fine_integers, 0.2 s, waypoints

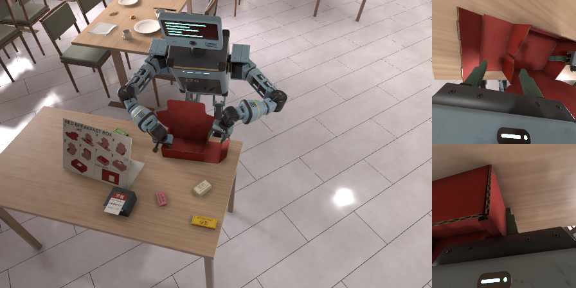R 503 -142 21, -37 1 -93, -2 -100 0, 9. L 502 154 115, 0 -38 -92, -2 -92 38, 70. Base. Camera 1657 312 1410, -65 -9 -76, -13 99 0
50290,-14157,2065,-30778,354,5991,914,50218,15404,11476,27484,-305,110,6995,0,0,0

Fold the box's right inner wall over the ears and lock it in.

50237,-14195,1840,-30766,308,6197,0,50256,18754,10874,26721,-298,143,6487,-1,-4,0
